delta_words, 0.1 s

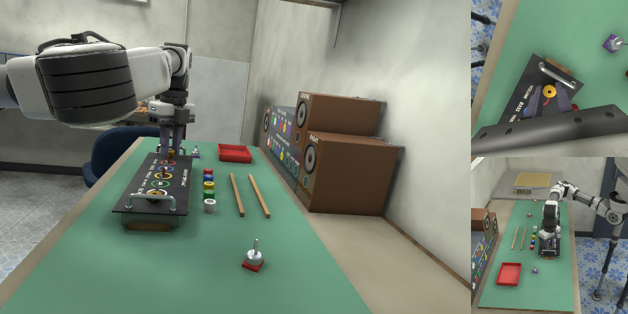R -143 204 708, 0 100 0, 63 1 78, 24. Base. Camera 272, 3 27 96, 99 -12 0

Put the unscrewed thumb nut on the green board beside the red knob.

R right 1 up 5 near 1 tipaway 0 close 24 B500500500
